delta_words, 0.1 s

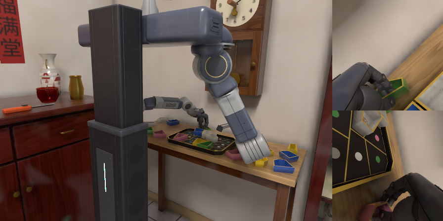R 418 432 1088, 44 90 -4, 8 1 100, 11, tips 15 34 125, 24 60 126, 6 60 126, -10 42 59, -22 41 53. L 248 428 1368, 17 97 14, -76 22 -61, 0, tips 15 -39 124, 24 -54 126, 7 -55 125, -9 -40 65, -21 -40 59. Base. Camera 452, 0 22 97, 100 -1 0

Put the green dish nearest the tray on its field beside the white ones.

R right 0 open 1t500499500i500500500m500500500r500499505l500500503 L right 0 close 1t502485495i499505498m499507497r500500497l501500497 B500500500
